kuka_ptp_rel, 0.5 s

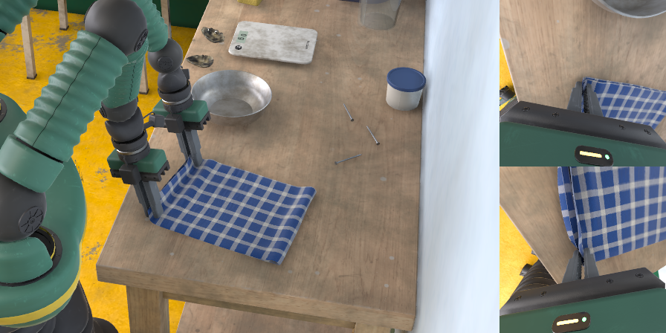R joints -26 48 26 115 -62 38 57, 359 47 15, 17 -17 -97, 67 -71 24, 8. L joints 22 48 24 113 -27 15 -117, 496 165 15, 16 -17 -97, 67 -71 24, 7. Torso joints 729. Camera -21 -1146 1206, 34 68 -65, 91 -42 4

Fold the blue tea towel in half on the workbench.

R: PTP_REL {A1 -0.08, A2 -0.54, A3 0.22, A4 0.32, A5 0.27, A6 0.22, A7 0.06}
R: GRIP(7.2)
L: PTP_REL {A1 0.32, A2 -0.61, A3 0.24, A4 0.58, A5 0.04, A6 -0.05, A7 -0.03}
L: GRIP(4.3)
